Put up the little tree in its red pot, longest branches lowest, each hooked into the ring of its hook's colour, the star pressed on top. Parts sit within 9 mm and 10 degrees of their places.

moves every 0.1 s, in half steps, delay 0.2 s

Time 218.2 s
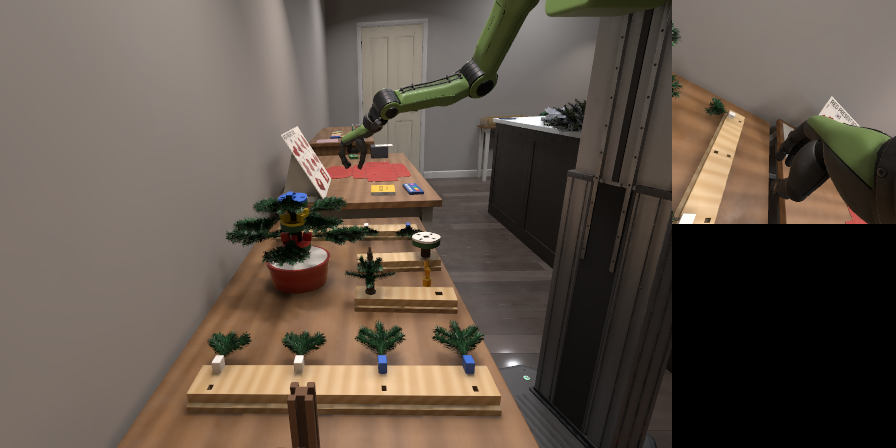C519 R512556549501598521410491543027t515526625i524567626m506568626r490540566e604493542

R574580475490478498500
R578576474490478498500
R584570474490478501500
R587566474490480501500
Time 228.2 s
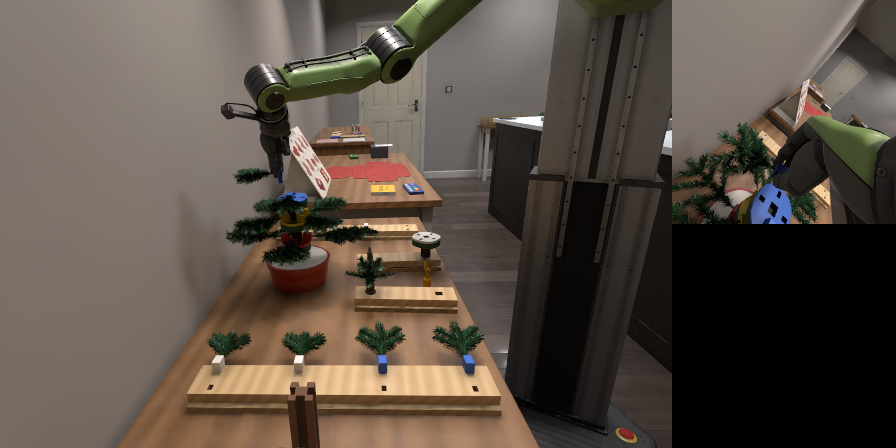C519 R461540468503599515495485599009t515534624i524557626m506558625r490543556e527481466

R506502492500510503500
R503500497
hold
R501500502500500500500
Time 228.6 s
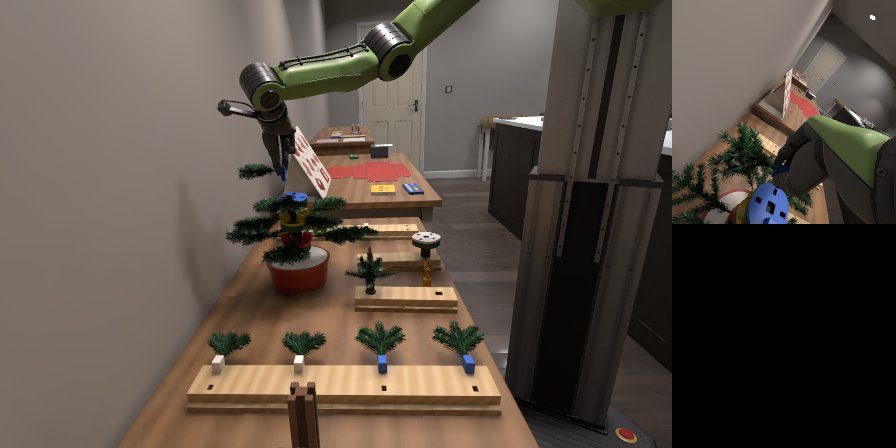C519 R463539468502599516511484598009t515534624i524557626m506558625r490543556e526481463

hold
hold
hold
R502506490498498507500
R503512482498498513500
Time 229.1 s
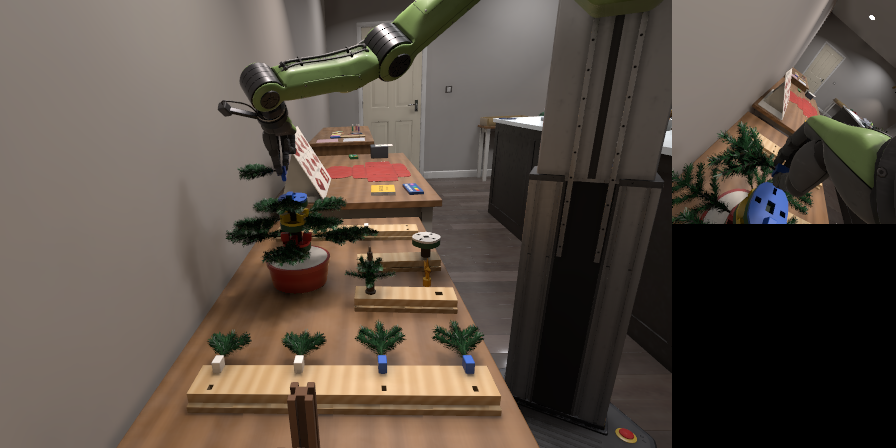C519 R463539468502599516511484598009t515534624i524557626m506558625r490543556e526481463

R501522480495498512500
R497530484492498507500
R495530491
R496524495496500501500
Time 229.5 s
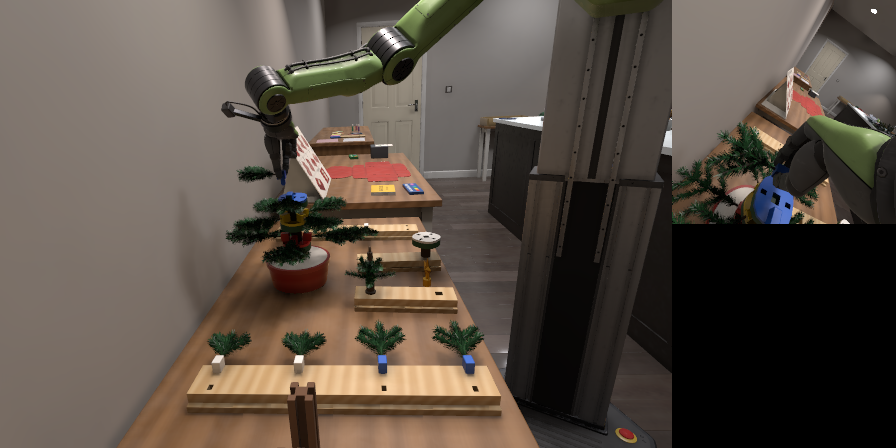C519 R463542465496599515511486598009t515534624i524557626m506558625r490543556e528483464

R499518498
R500512500498500501500
R501510502
R501512502498500501500
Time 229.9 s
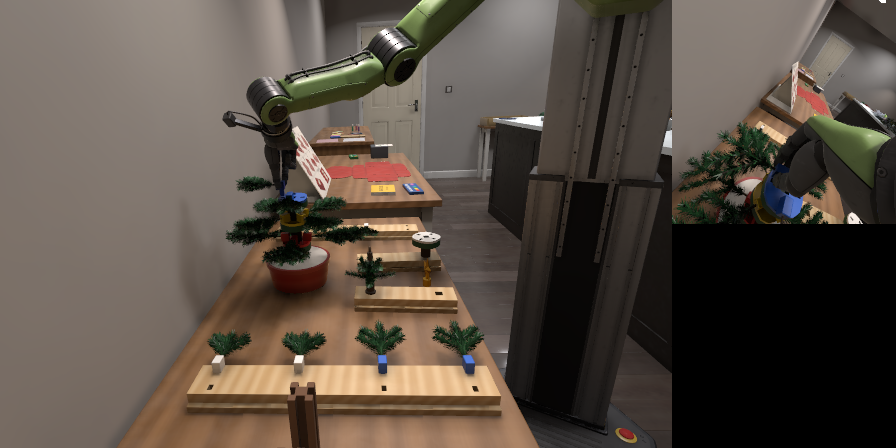C519 R462547464494599511510489599009t515534624i524557626m506558625r490543556e528483461

R500510500
hold
hold
hold
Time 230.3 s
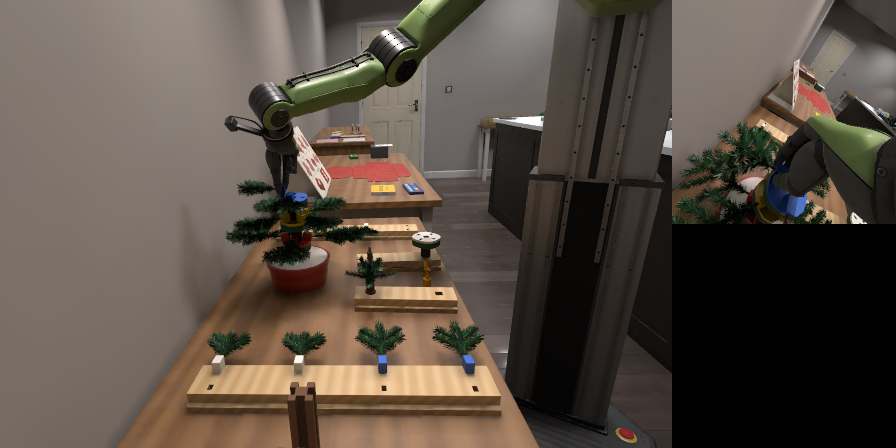C519 R462550464494599510510490599009t515534624i524557626m506558625r490543556e529484461

R501504502
R501510502
R500512500498498501500t503520493m499493498
R500510500
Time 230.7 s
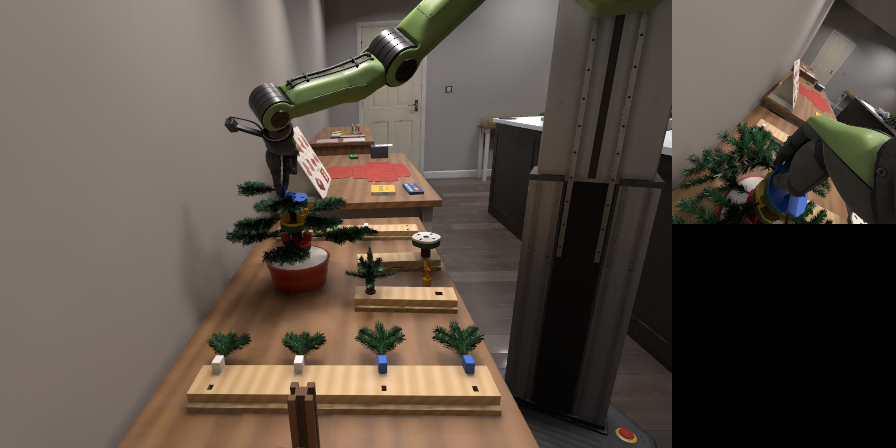C519 R463550464494599510510490599009t515534624i524557626m506558625r490543556e529484461

hold
R500502500t503515495i499490496m500495497
Rt501505499i500497499m500498499
Rt500499500i500501500m500501500
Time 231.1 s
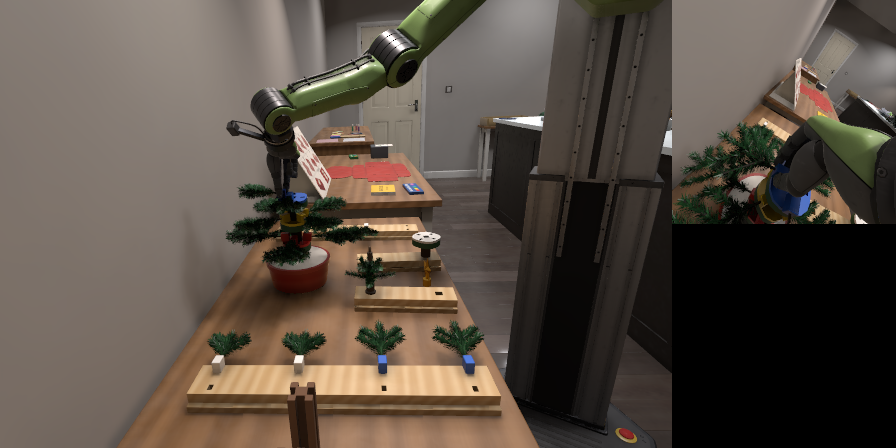C519 R463552464493599510509491599009t515534624i524557626m506558626r490543556e529484461

Rt500498500i499502500m500502500
Rt500497500i499503500m500503500
Rt500496500i500504500m500504500
Rt501494500i499510499m500506500r500498504
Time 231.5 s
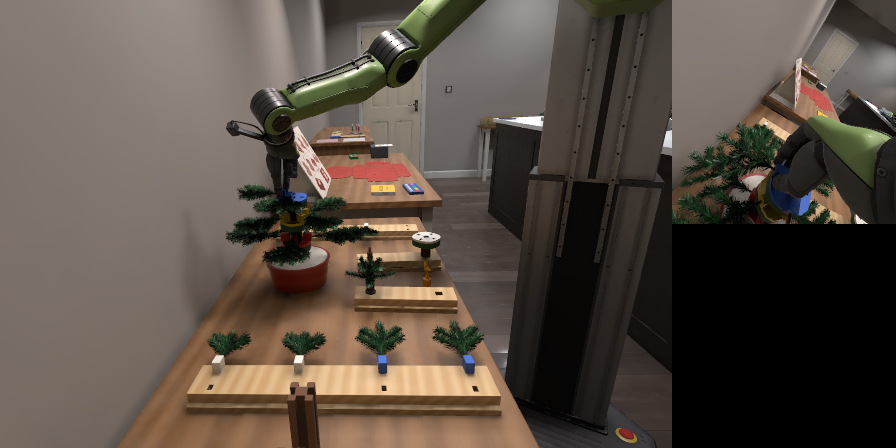C519 R462552464493599509509491599013t514531624i524558627m506560626r490543556e529484461

Rt501497500i500507499r500499505
Rr500499505
Rt500501500r500499506
R500498500
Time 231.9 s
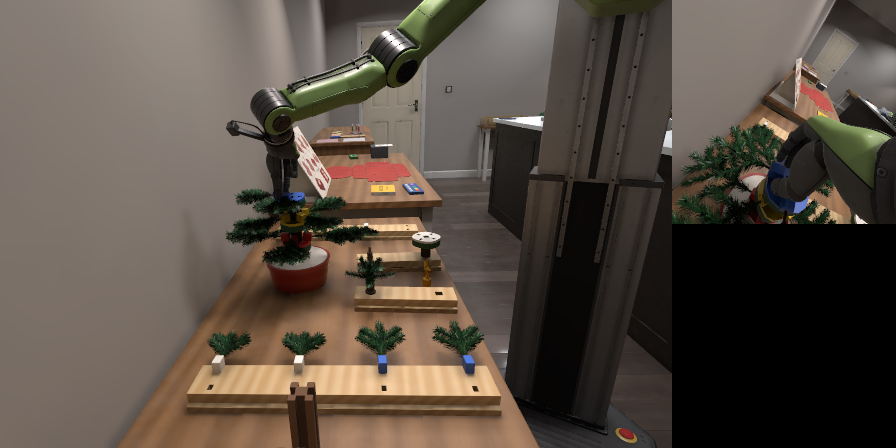C519 R462552464493599509509491599025t515526624i523567626m506566626r490542560e529484461

R500488500502500499500r500499504
R500476500503502497500
R502470499504502499500
R500468500504500502500t500499500m500501500
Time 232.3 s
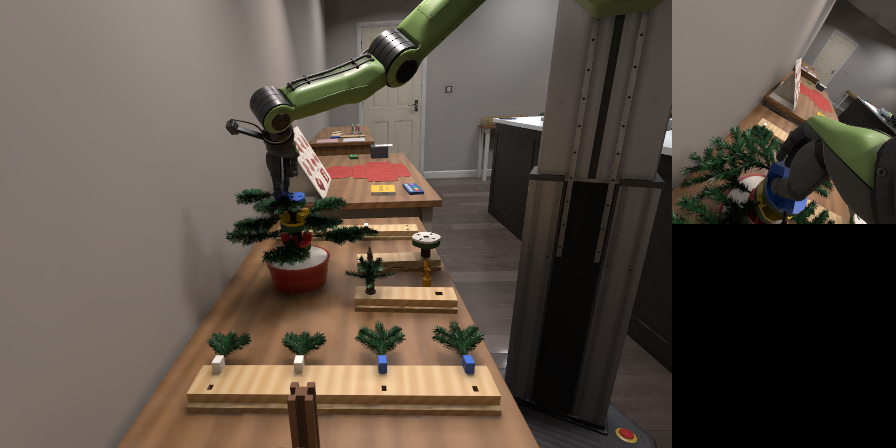C519 R462551464494599510509491599025t515527624i524567625m506566626r490541565e529484461

R495466512505496503500
R488464526508492506500
R482470537509486511500
R479480540509484513500
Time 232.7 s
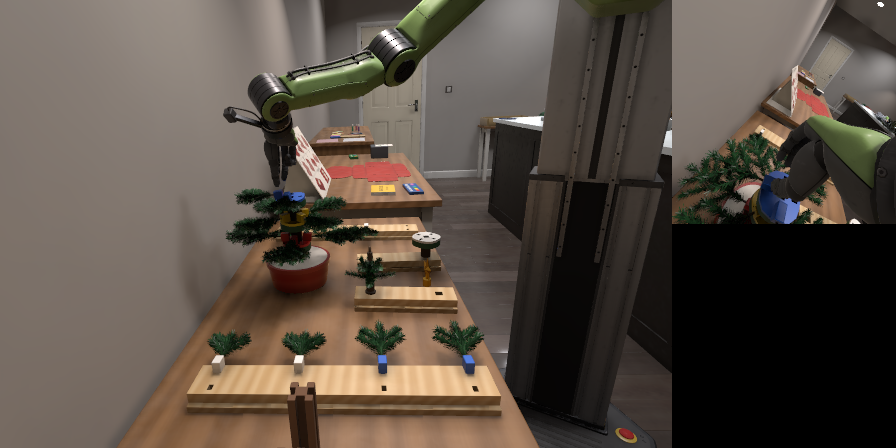C519 R462544466492599514508487599026t515526625i524567625m506567626r490540566e529483464

R486490526505488509500
hold
hold
hold
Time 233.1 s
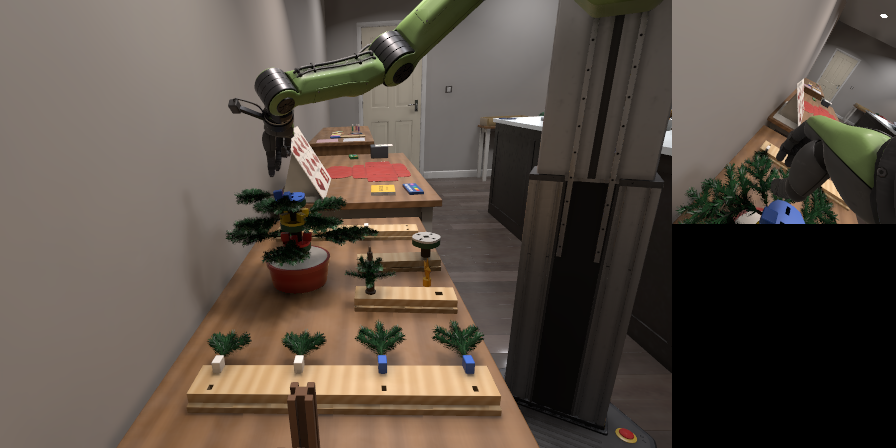C519 R458540472484597517501483598026t515526625i524567625m506567626r490540566e530483473

hold
B500500501
B500500505
B500500514
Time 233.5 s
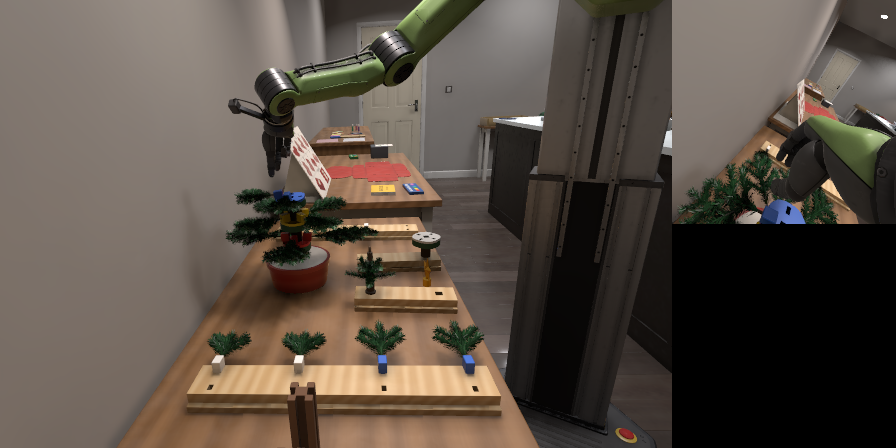C519 R458540472484597517500482598026t515526625i524567625m506567626r490540566e530483473

B500500526
B500500537
R502498496 B500500545
B500500554
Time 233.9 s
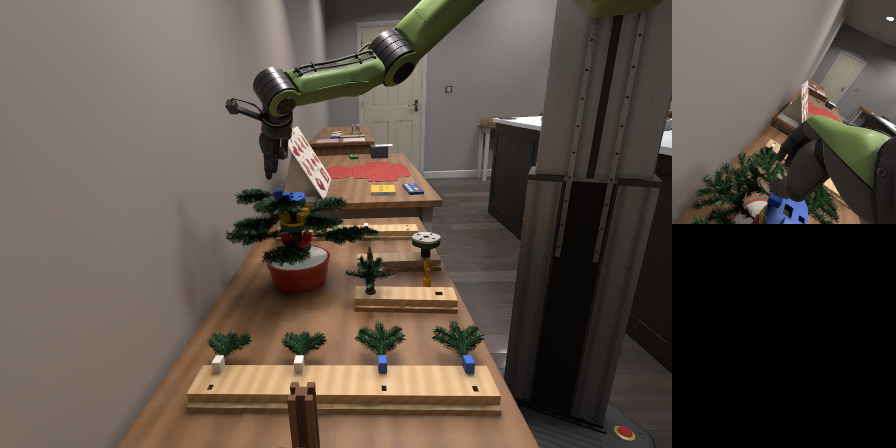C519 R457540463483597516495483598026t515526625i524567625m506567626r490540566e529483469

B500500562
B500500569
R500500497 B500500574
B500500578
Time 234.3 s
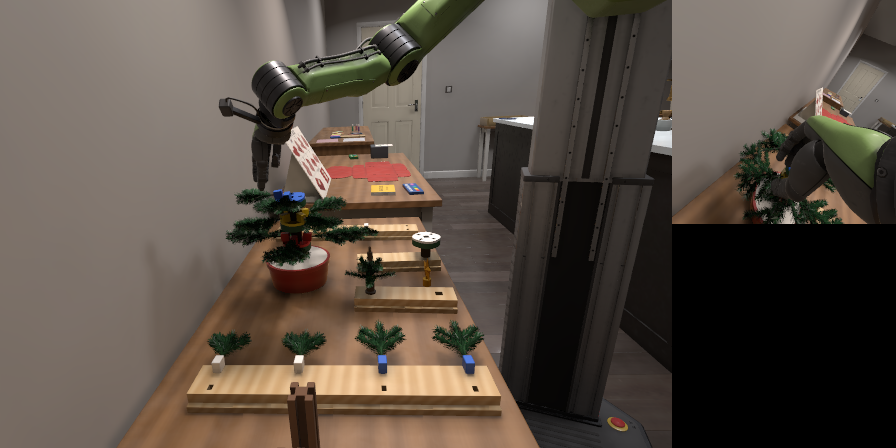C519 R457540433481597513480483596026t515526625i524567625m506567626r490540566e527483452

B500500581
B500500582
R503498500 B500500583
B500500582
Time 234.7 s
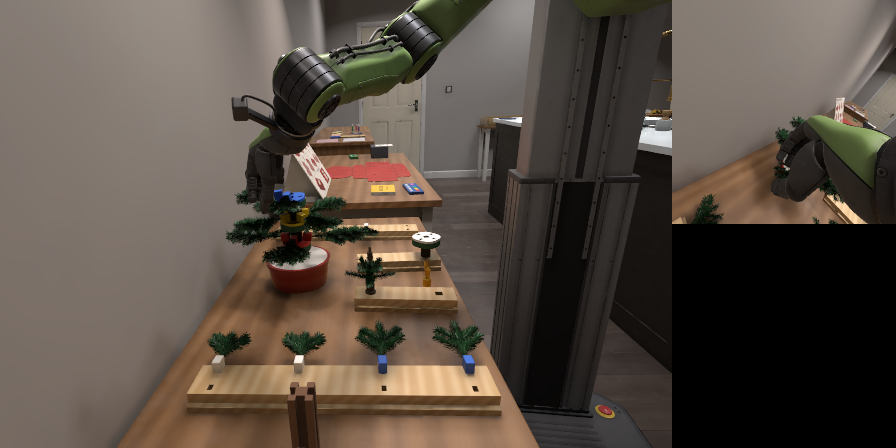C519 R466540392478597509458483589026t515526625i524567625m506567626r490540566e530483427

B500500580
B500500575
R500500500 B500500570
B500500564
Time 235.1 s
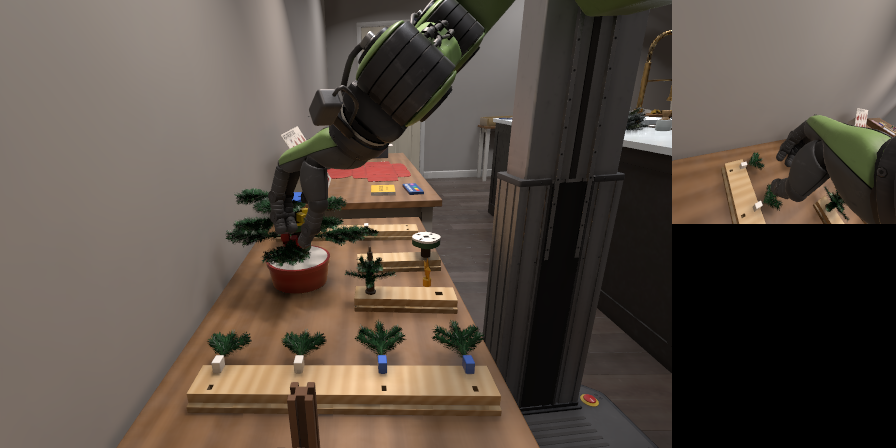C519 R485540353477597503438483577026t515526625i524567625m506567626r490540566e538483402

B500500556
R498500501 B500500548
B500500538
B500500528
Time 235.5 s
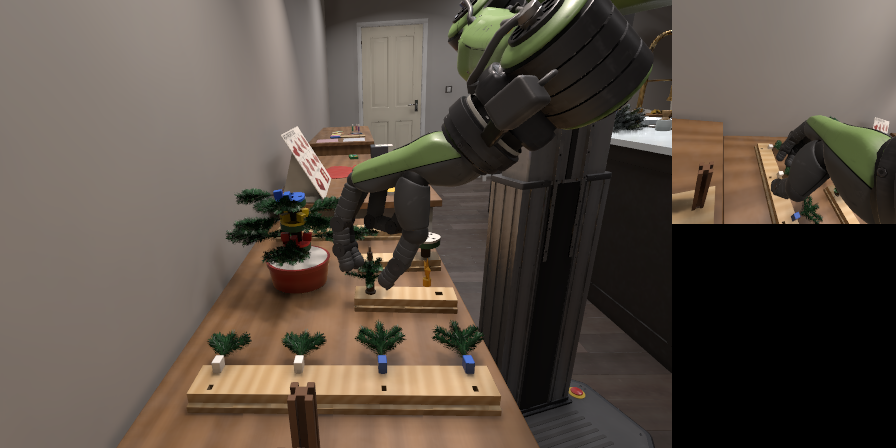C519 R505540327477597499426483564026t515526625i524567625m506567626r490540566e549483384

B500500517
R496500501
hold
hold
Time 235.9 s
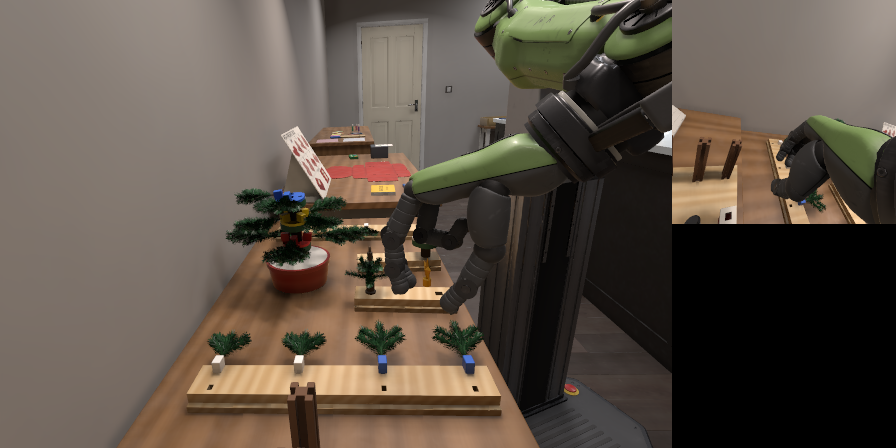C519 R514540318476597498421482559026t515526625i524567625m506567626r490540566e555483377

hold
hold
hold
R499522511501494502500
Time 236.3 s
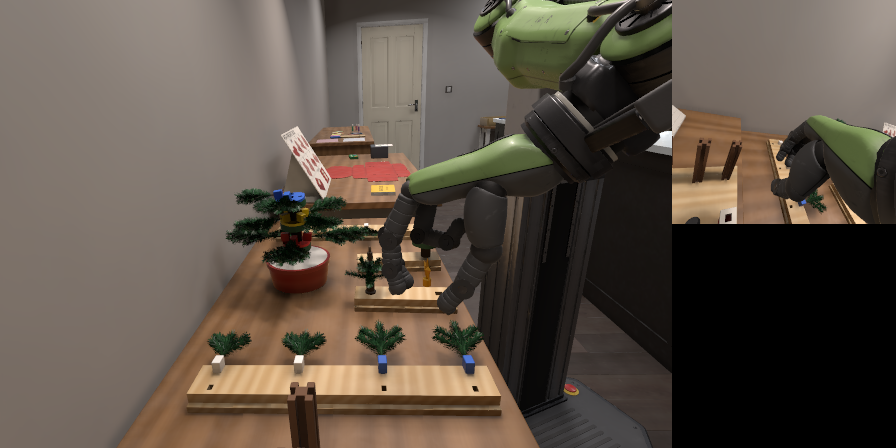C519 R513540318476597498421482559026t515526625i524567625m506567626r490540566e555483376

R497548524503486500500
R495570539506480500500
R493578549504478499500
R493586559506476498500
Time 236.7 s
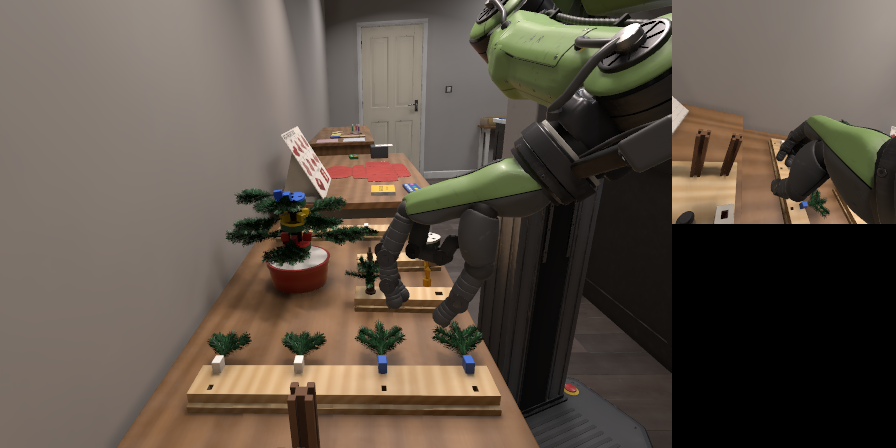C519 R513546321476597497418481553026t515526625i524567625m506567626r490540566e555485379

R494588566507474496500
R495588576506474495500
R496584581506474495500
R497578585508476493500
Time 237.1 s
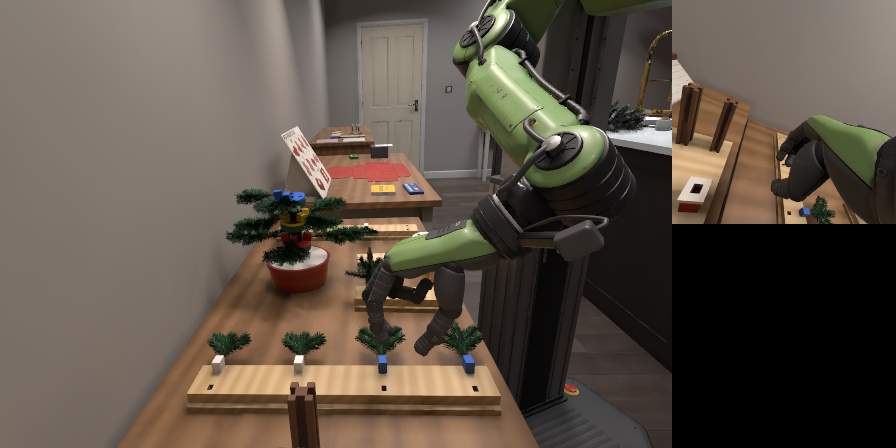C519 R511565334479598498409481537026t515526625i524567625m506567626r490540566e554490391

R499572589509478492500
R498566592508480491500
R499562589508480491500
R499554584508482491500
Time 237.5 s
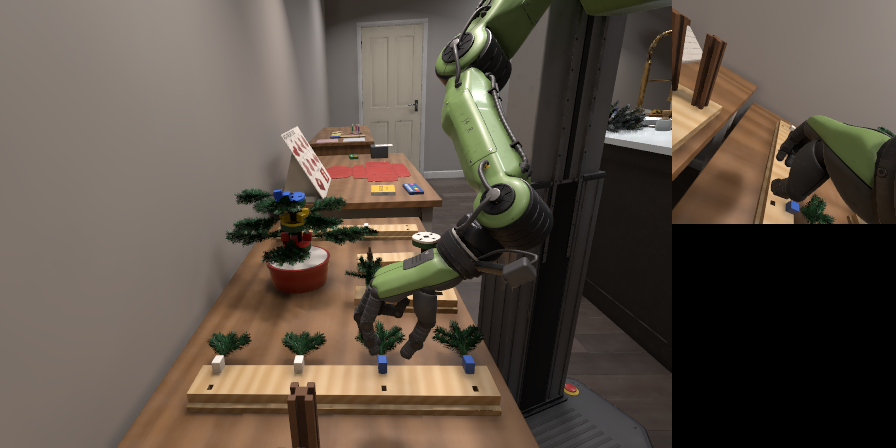C519 R511580353484599500403484520026t515526625i524567625m506567626r490540566e551493406

R500542572506486492500
R501536555505490493500
R500530537505494493500
R500518518
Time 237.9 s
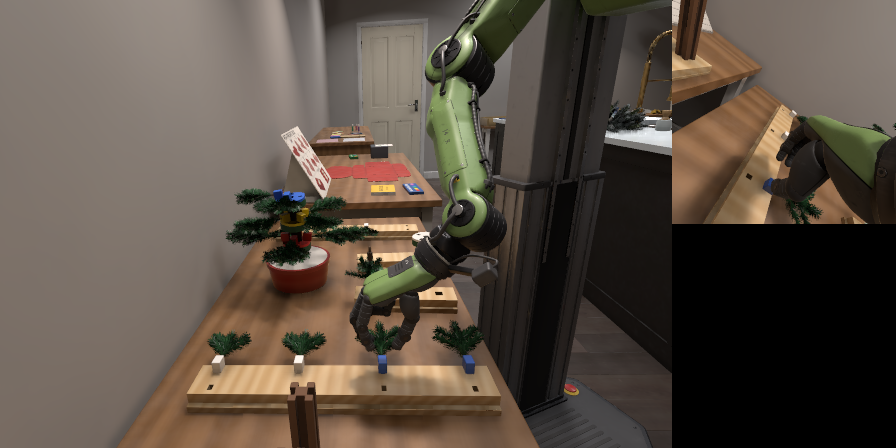C519 R511591369491600504401490508026t515526625i524567625m506567626r490540566e550493417

R501506504
R500500500500500500500
hold
hold
hold
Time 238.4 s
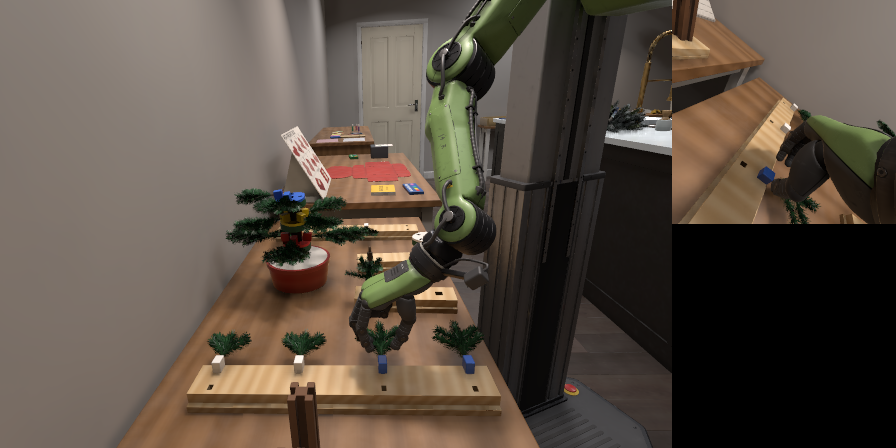C519 R511594373493600505400493505026t515526625i524567625m506567626r490540566e551494419

hold
R499516493500502497500
R498532486502502496500
R501536486502502493500
R501528492t500505500i500496500m500495500
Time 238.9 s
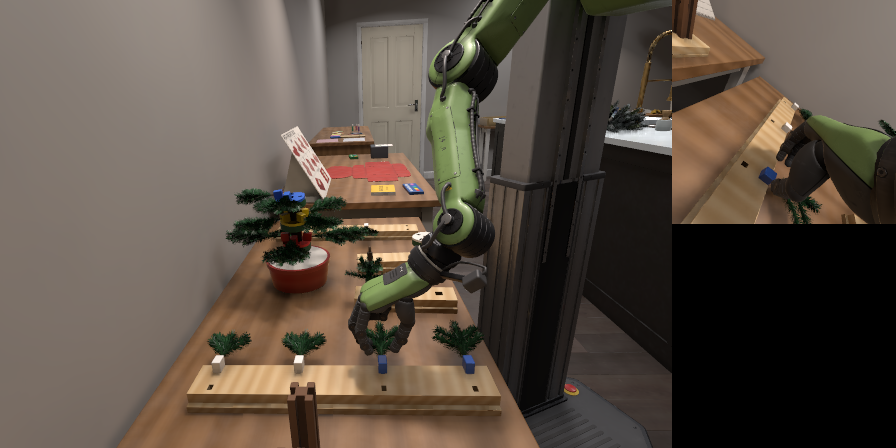C519 R511596372494600505400494506026t515526625i524567625m506567626r490540566e552495418

R500516500500500497500t500506500i500495500
R500506503502500499500i500495500m500494500
Rt500505500i500495500m500494500
Rt500505500i500495500m500494500
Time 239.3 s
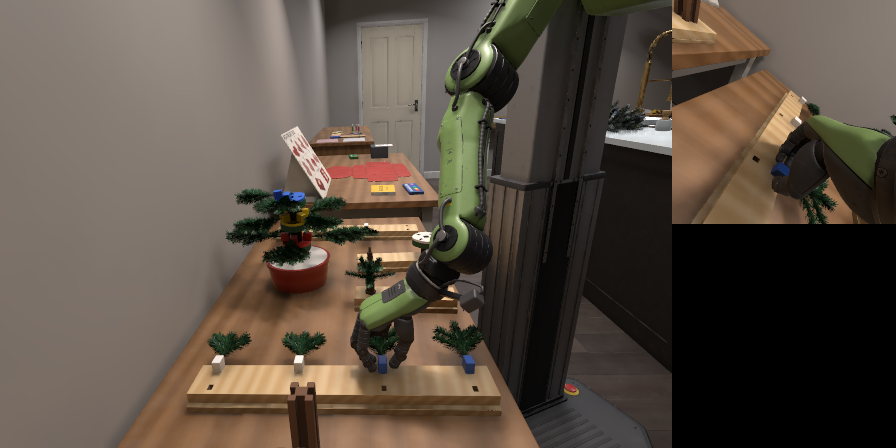C519 R511602371497600506400497507018t515531625i524563626m506563626r490540566e557498411

Rt500505500i500494500m500494500
Rt500502499i500499499m500498499
Rt501509497i499496498m500495497r500500499
Rt502517494i498493497m500492496r500500497
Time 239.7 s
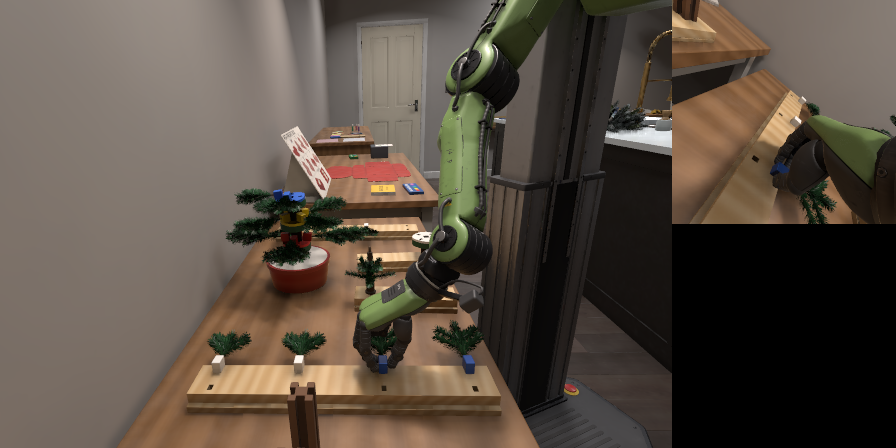C519 R511602371497600507400497507011t515533625i524559626m506559627r490540566e557498411

Rt502522492i498491497m499490495
R502498499t502520492r500500497
R502494499498500501500i499490496m499490495r500500497
R500488500t502519493
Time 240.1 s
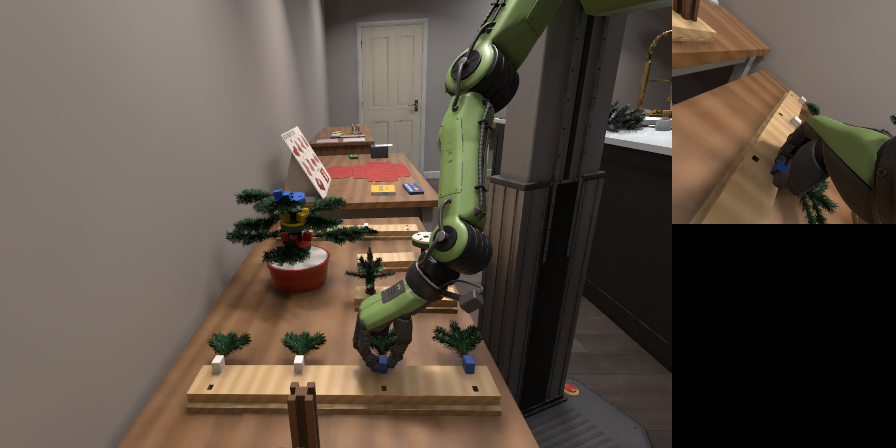C519 R511602371497600507400497507009t515535624i523559625m506558626r490540563e557498411

R500486500500500503500r500500497
R503486500
R503484500500498503500t502520493i498491497r500501497
R502480499
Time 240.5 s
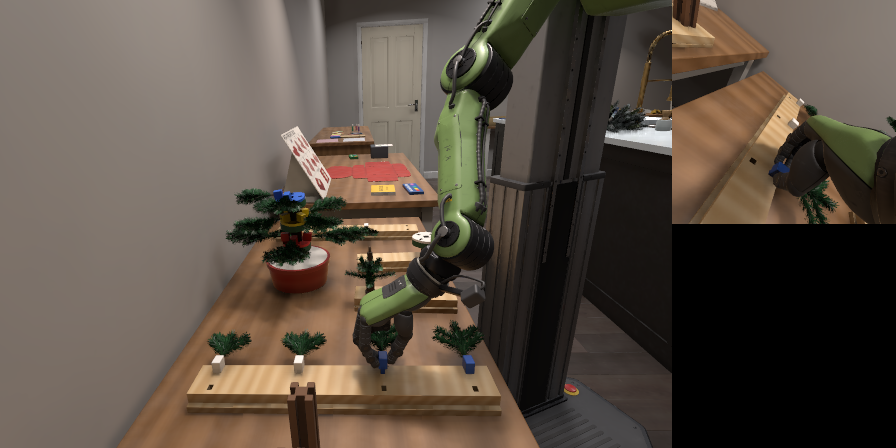C519 R511599371496600506400495507009t515534624i524558625m506558625r490541560e555497413

R500472500498500504500
R499464496501500507500r500501498
R490452480506506513500
R480444459512514516500
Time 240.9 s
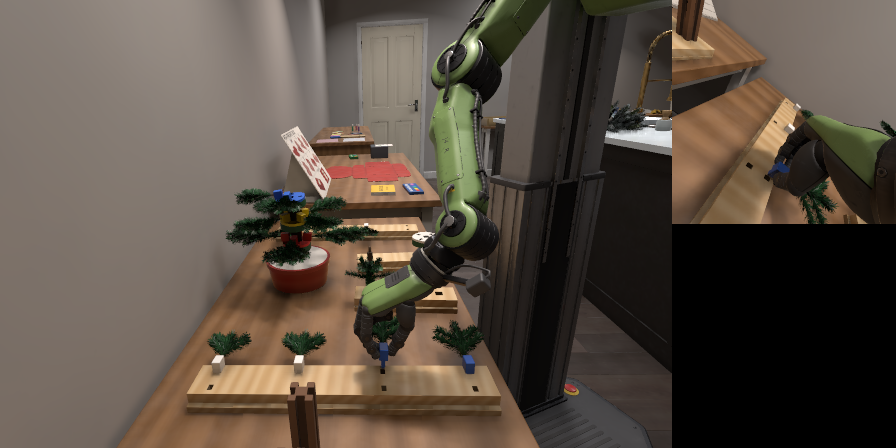C519 R511594371493600505400492506009t515535624i524558625m506558625r490542557e552495416

R475444447517520517500
R479446452520524514500
R484444458522526510500
R494442466522526507500
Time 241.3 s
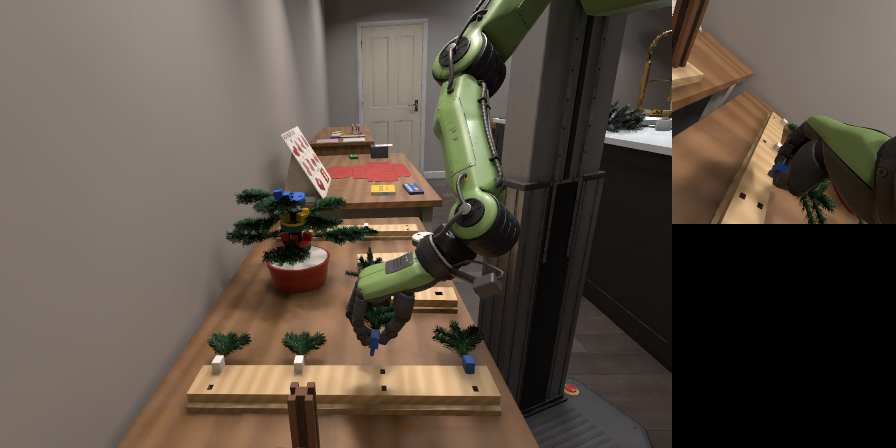C519 R506583363483597516403481515009t515535624i524558625m506558625r490542556e551494410

R505442472523526501500
R514444477524528497500
R525444480527530492500
R538444483528530486500
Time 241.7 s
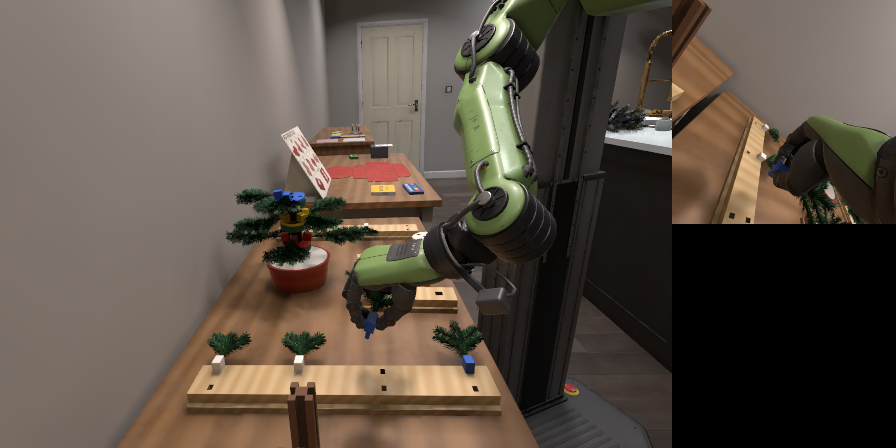C519 R506572357485592535408474529009t515535624i524558625m506558625r490542556e555493393

R551442485528528483500
R556444488525526480500
R553450491523522480500
R544458493517518483500
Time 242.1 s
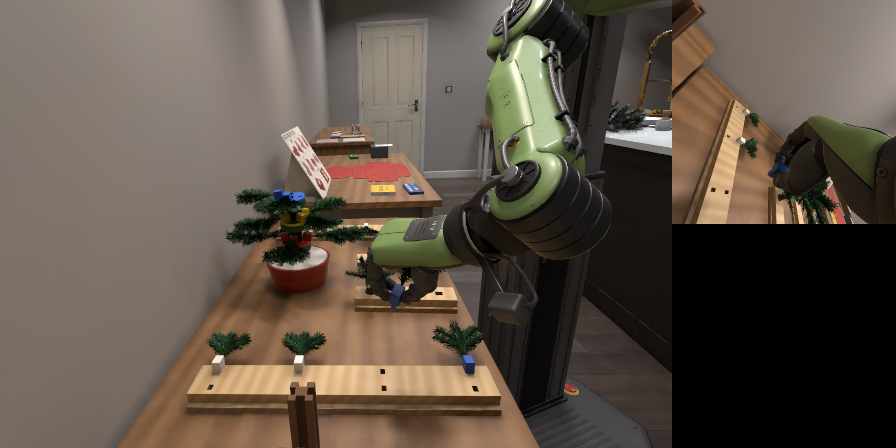C519 R515560353503584554413475543009t515535624i524558625m506558625r490542556e560488377

R526476496511510491500
hold
hold
hold
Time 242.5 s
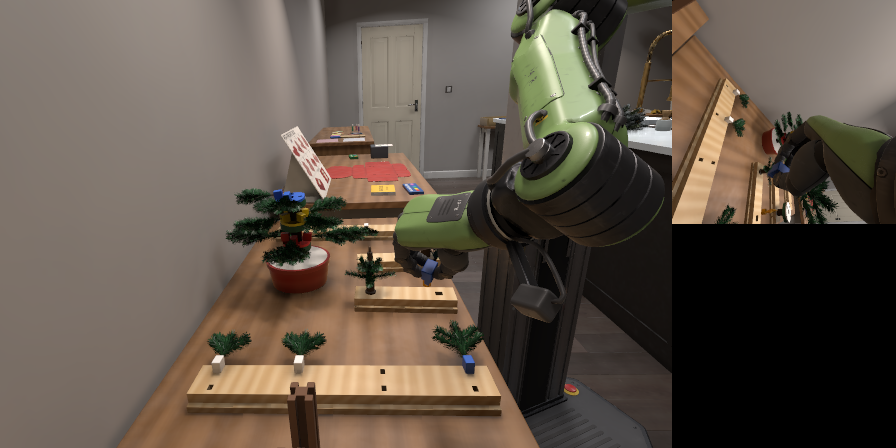C519 R523552352517577561416479550009t515535624i524558625m506558625r490542556e564483369

hold
R500498500
R500490500e500490497
R500478500e500476497
R500472500e502470499
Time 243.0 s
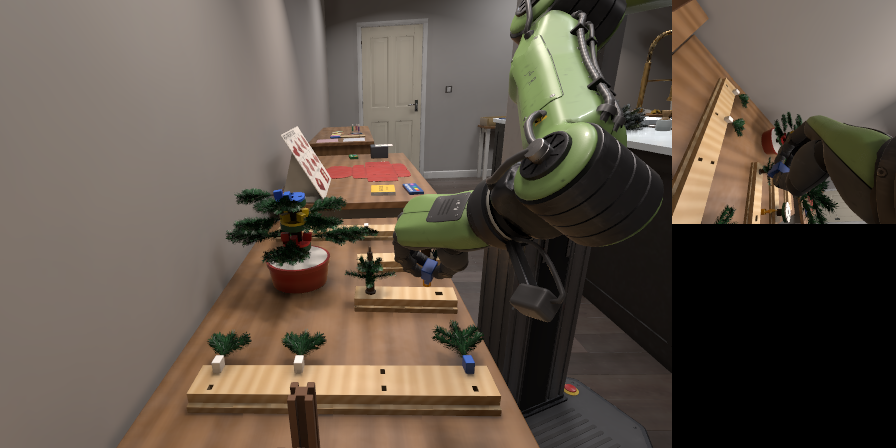C519 R523552352517577561416479550009t515535624i524558625m506558625r490542556e564483369

R501478502e502478499
hold
hold
hold
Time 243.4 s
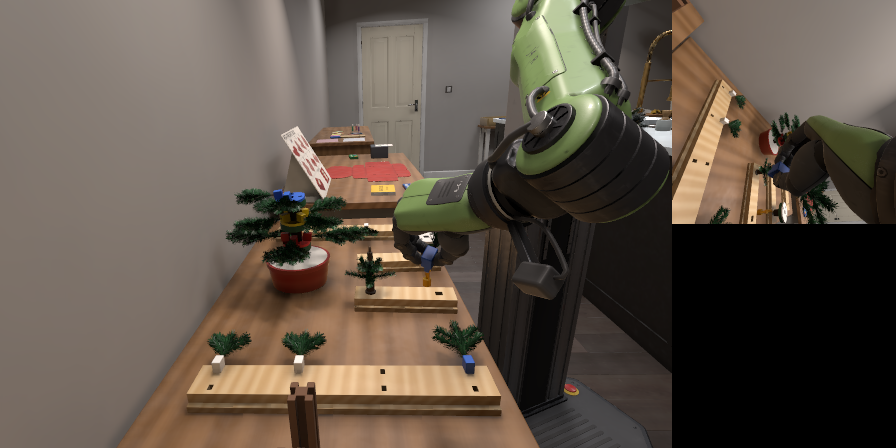C519 R523547352517577561416479550009t515535624i524558625m506558625r490542556e564478369

hold
hold
B500500498
B500500492
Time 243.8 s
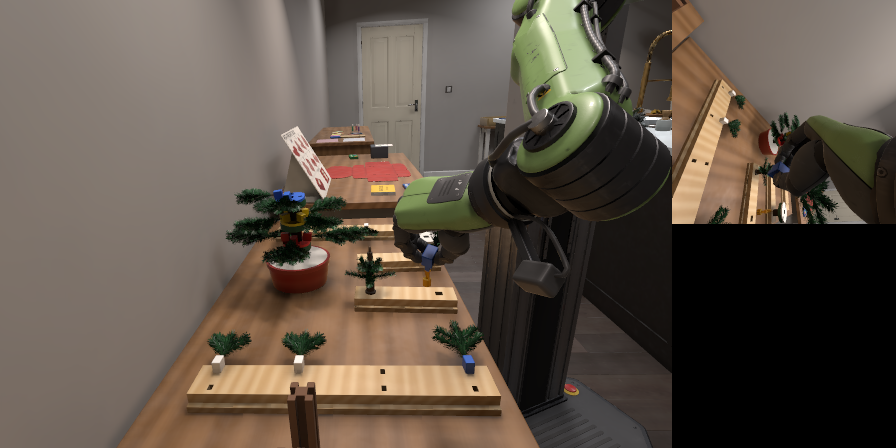C519 R523548352517577561416479550009t515535624i524558625m506558625r490542556e564478369

B500500481
B500500469
R497500503 B500500459
B500500450
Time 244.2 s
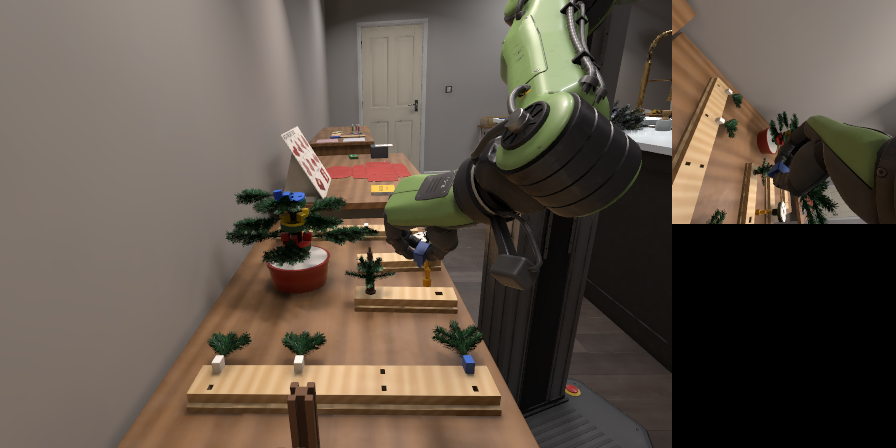C519 R520547356519577561418479553009t515535624i524558625m506558625r490542556e562478370

B500500442
B500500435
R501500502 B500500428
R500500503 B500500424
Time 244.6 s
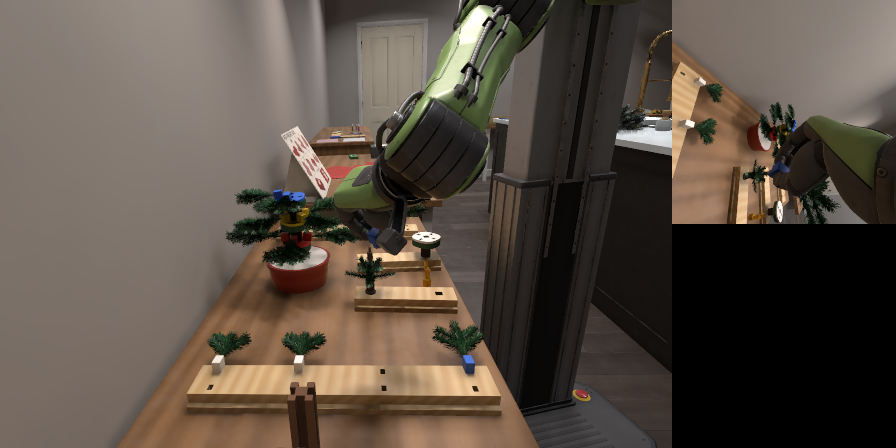C519 R506547376528577557427479565009t515535624i524558625m506558625r490542556e551478382

B500500420
B500500418
B500500416
B500500418
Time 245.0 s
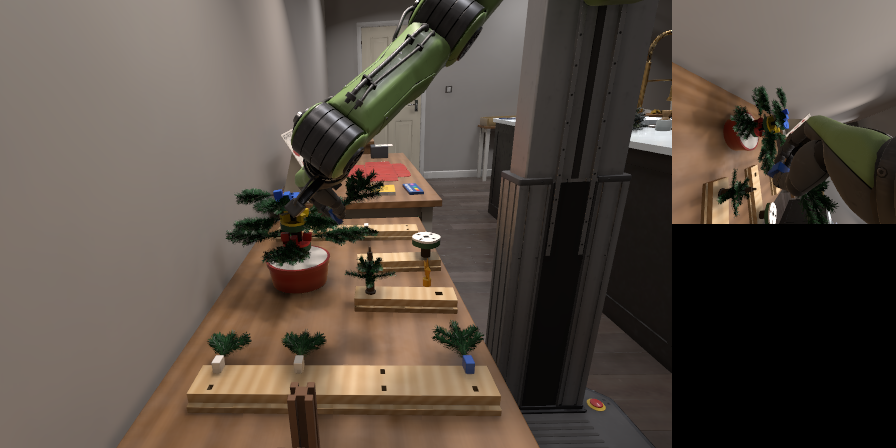C519 R493548407540577550443479579009t515535624i524558625m506558625r490542556e539478402

B500500420
B500500423
B500500429
B500500436
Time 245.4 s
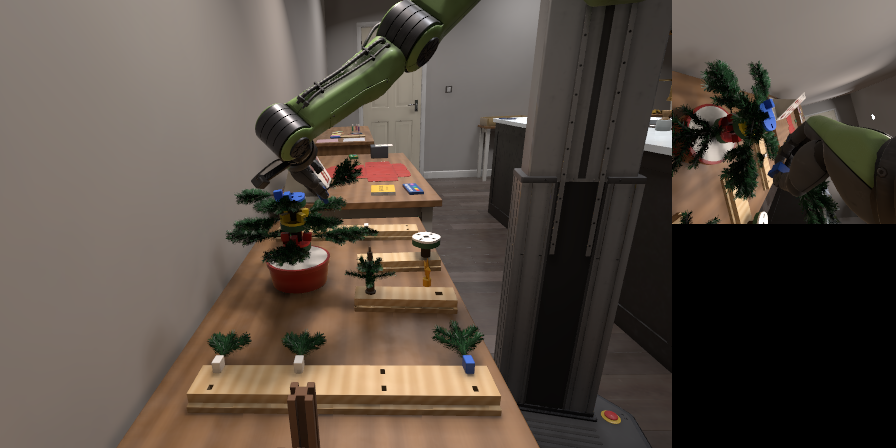C519 R487548443551577539463479591009t515535624i524558625m506558625r490542556e530478427

B500500443
B500500452
R500500497 B500500461
B500500472
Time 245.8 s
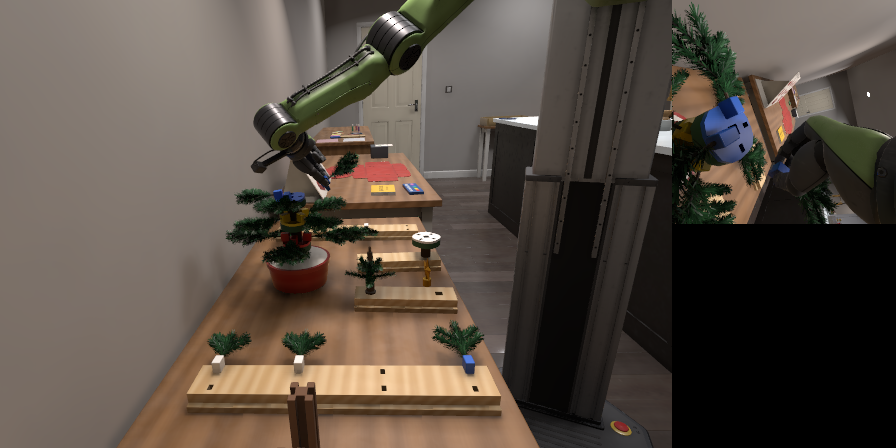C519 R488548470557577529481479596009t515535624i524558625m506558625r490542556e528478449

R502498496 B500500482
hold
hold
R500500497
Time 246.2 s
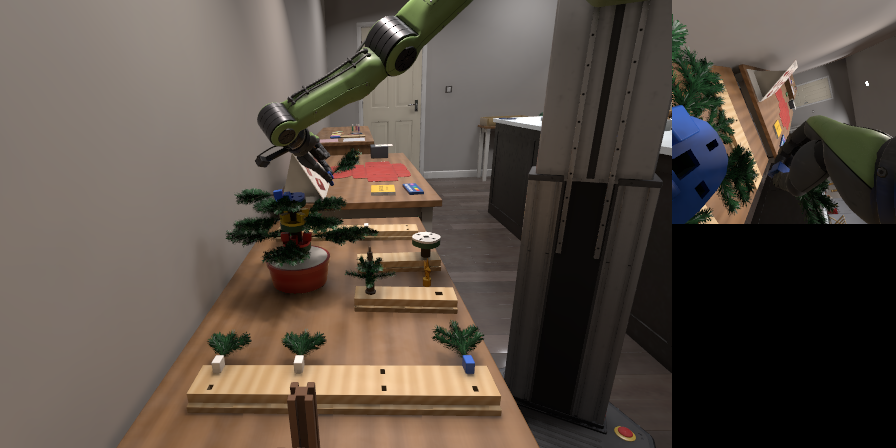C519 R490547481559577524488479597009t515535624i524558625m506558625r490542556e528478458

hold
R500500500
hold
hold
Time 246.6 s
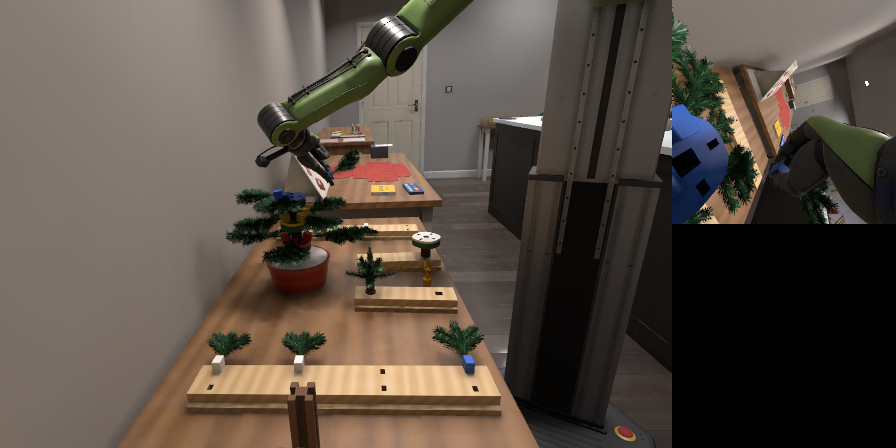C519 R490548481559577524488479597009t515535624i524558625m506558625r490542556e528478459

R487494485499502508500
R472490468499504520500
R460484455497508530500
R458484449498510534500
R462482448498510534500
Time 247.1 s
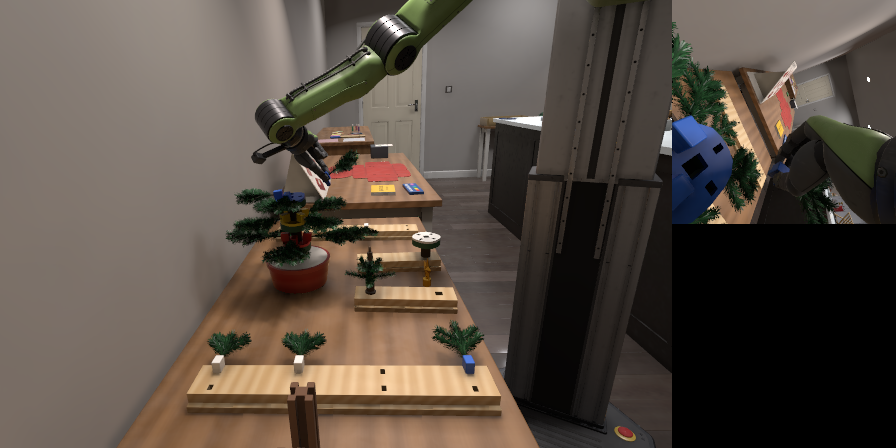C519 R487547478554581523490479597009t515535624i524558625m506558625r490542556e528478458

R469486453497510530500
R474492462496510522500
R481496469496508517500
R490500482498504510500
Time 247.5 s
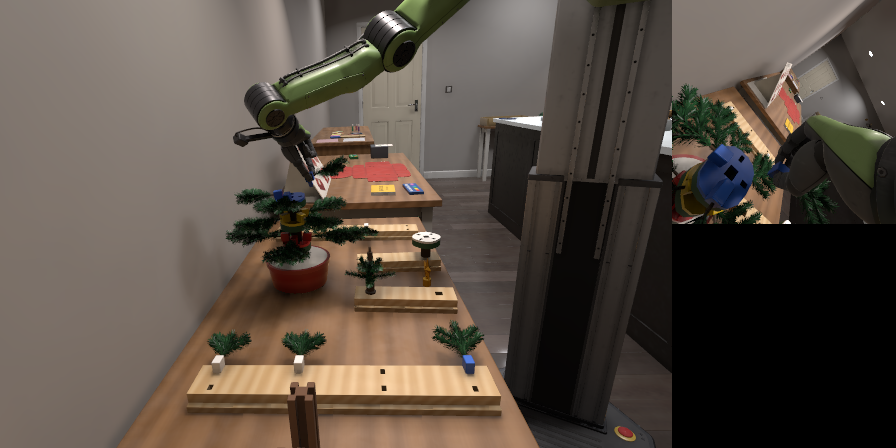C519 R478544467535592518502480598009t515535624i524558625m506558625r490542556e526476455

R496500493498502504500
hold
hold
hold
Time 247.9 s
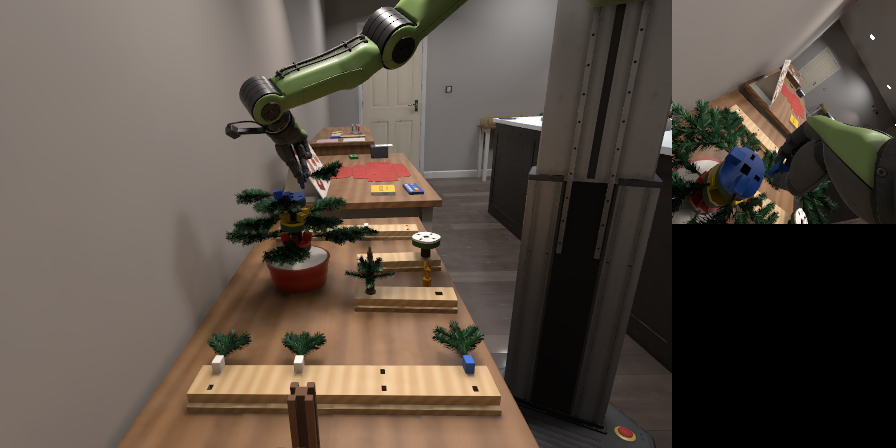C519 R475544463528595515508482598009t515535624i524558625m506558625r490542556e526475452

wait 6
R495504497497500500500
R490510495493500501500
R490514495493500504500
R495516497495498504500
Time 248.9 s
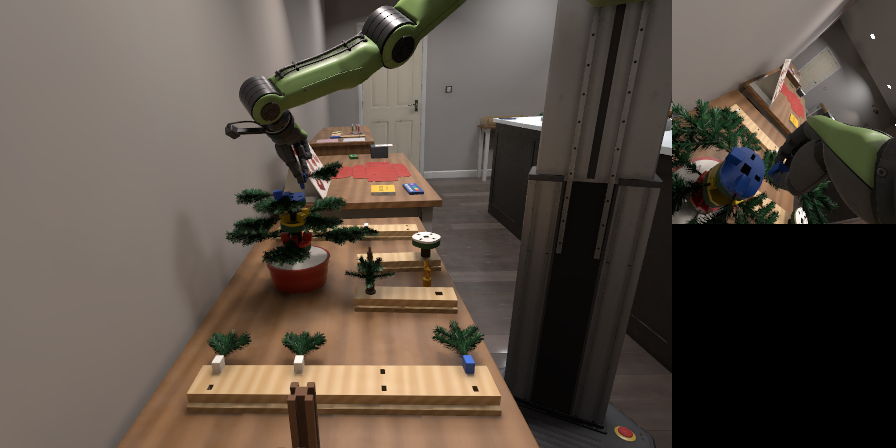C519 R475544463528595514508483598009t515535624i524558625m506558625r490542556e525475452

R497512500
R500510500498500501500
R501510502498500501500
R503514500500500503500
